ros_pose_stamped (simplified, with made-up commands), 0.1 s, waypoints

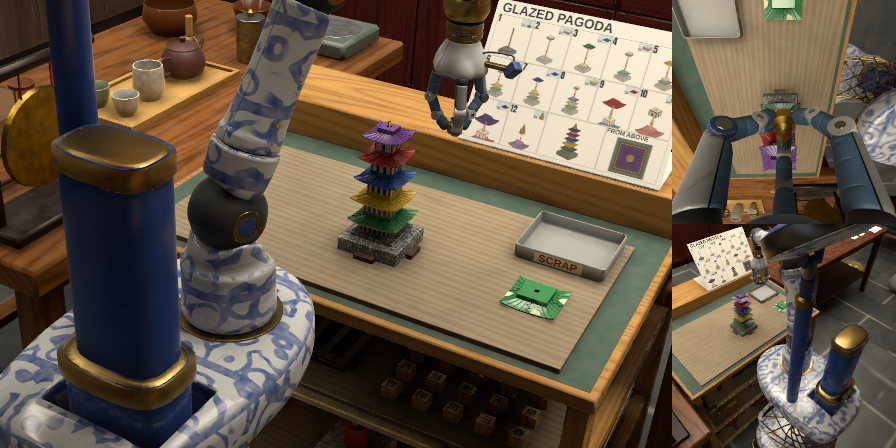R 496 -151 1095, -1 0 -100, -86 51 0, 19, tips 0 -18 146, 16 9 146, -14 8 146. Base. Camera -944 -722 1777, 76 42 -50, 50 -87 4
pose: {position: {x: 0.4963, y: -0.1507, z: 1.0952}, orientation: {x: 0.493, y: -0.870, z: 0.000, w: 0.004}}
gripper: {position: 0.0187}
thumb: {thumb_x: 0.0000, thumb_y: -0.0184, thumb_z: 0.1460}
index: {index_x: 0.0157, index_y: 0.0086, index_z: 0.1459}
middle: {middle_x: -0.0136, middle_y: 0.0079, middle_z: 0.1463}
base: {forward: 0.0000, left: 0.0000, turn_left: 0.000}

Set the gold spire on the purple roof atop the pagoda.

pose: {position: {x: 0.5060, y: -0.0421, z: 1.0902}, orientation: {x: 0.492, y: -0.870, z: -0.001, w: 0.004}}
gripper: {position: 0.0049}
thumb: {thumb_x: 0.0000, thumb_y: -0.0037, thumb_z: 0.1391}
index: {index_x: -0.0043, index_y: -0.0014, index_z: 0.1349}
middle: {middle_x: 0.0064, middle_y: -0.0011, middle_z: 0.1343}
base: {forward: 0.0002, left: 0.0000, turn_left: 0.000}
